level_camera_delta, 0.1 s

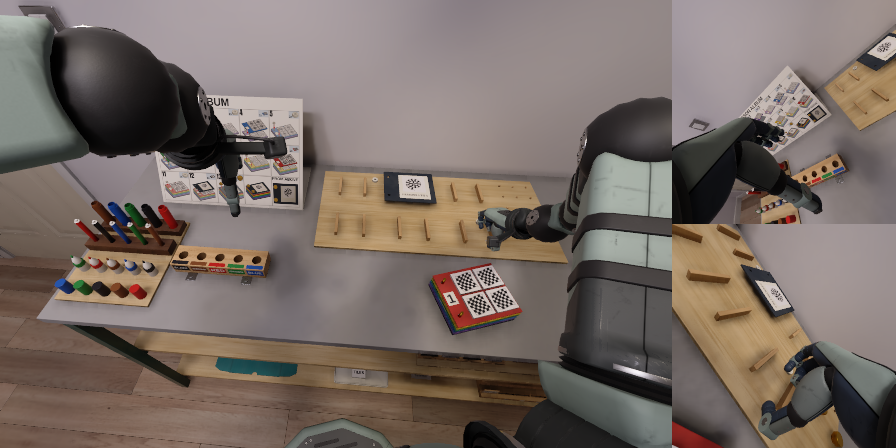R 369 599 451, 0 100 3, -9 -3 100, 30, tips 12 7 94, 14 62 91, 5 37 62, -8 34 55. L -149 304 323, 0 100 0, 21 0 -98, 81, tips 13 10 103, 18 -89 104, 3 -89 105, -11 -90 102. Base. Camera 1457, 0 77 63, 100 0 0

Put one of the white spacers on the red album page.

R517507542501505500492t501507496i500499500m500500501r500500501 L500500500500500500500 B500500500
